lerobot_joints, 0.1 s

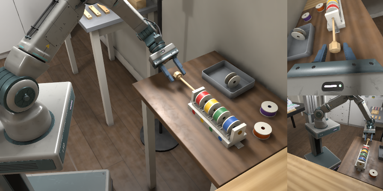R joints -49 54 -8 90 -59 67 -26, 580 231 832, 49 -71 -51, -87 -45 -21, 46. Torso joints 461. Camera 438 -685 1591, 0 73 -68, 100 -5 -4
{"j1.pos": -48.8, "j2.pos": 54.1, "j3.pos": -7.8, "j4.pos": 90.0, "j5.pos": -59.3, "j6.pos": 66.6, "j7.pos": -26.4, "grip.pos": 41, "t1.pos": 460.8}

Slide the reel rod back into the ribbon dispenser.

{"j1.pos": -48.8, "j2.pos": 54.1, "j3.pos": -7.8, "j4.pos": 90.0, "j5.pos": -59.3, "j6.pos": 66.6, "j7.pos": -26.4, "grip.pos": 5, "t1.pos": 460.7}
